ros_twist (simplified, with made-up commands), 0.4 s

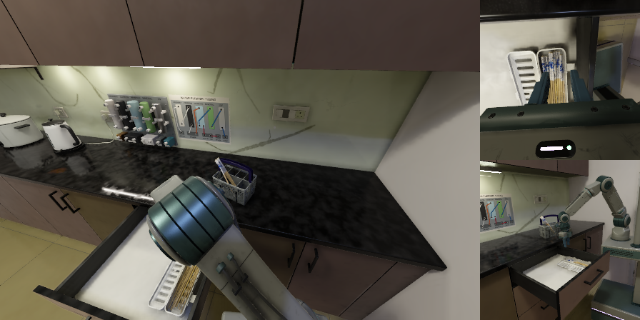R 397 364 845, 4 -19 -98, -15 -97 18, 32. Base. Camera 13 156 1469, 84 6 -54, 7 -100 0

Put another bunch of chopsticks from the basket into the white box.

twist: {linear: {x: 0.073, y: -0.006, z: 0.101}, angular: {x: -0.33, y: -0.58, z: 0.13}}
gripper: {position: 0.036}
cmd_vel: {linear: {x: 0.000, y: 0.000}, angular: {z: 0.000}}
